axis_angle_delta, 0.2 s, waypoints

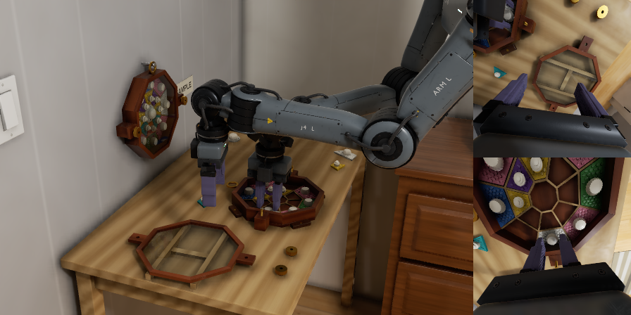R 447 -18 44, 0 0 -100, -98 22 0, 30. L 556 109 138, 0 0 -100, 0 100 0, 94. Base. Camera 341 1192 719, 14 -90 -42, -99 -15 0

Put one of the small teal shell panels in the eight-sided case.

right position: -0.2 -1.3 2.3; rotation: -0.53 -0.07 -0.84 0.4; gripper: 3.4
left position: 0.0 0.0 0.0
base: 0.0 0.0 0.0
